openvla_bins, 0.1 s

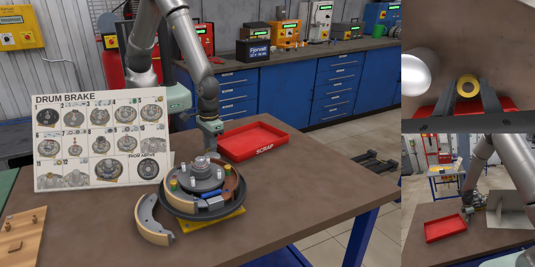R 34 56 916, 5 89 44, -48 -37 80, 33. Camera 487, -6 -89 -44

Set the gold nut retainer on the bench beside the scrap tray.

128 131 129 128 128 128 1
